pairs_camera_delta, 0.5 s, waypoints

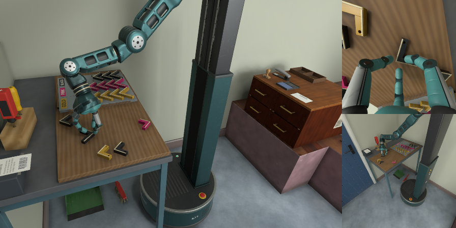R -321 57 916, -6 83 55, -81 -36 47, 31, tips 0 -24 152, 21 12 153, -20 12 152. Base. Camera 1487, 6 -83 -55

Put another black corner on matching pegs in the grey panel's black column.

position x=-4 y=+11 z=+7 rotation rx=+0.0 ry=+0.4 rz=+0.3 grip=-7 thumb thumb_x=+0 thumb_y=+4 thumb_z=+0 index index_x=-5 index_y=-3 index_z=+0 middle middle_x=+4 middle_y=-2 middle_z=+0 | base forward=+0 left=+0 turn_left=+0.0
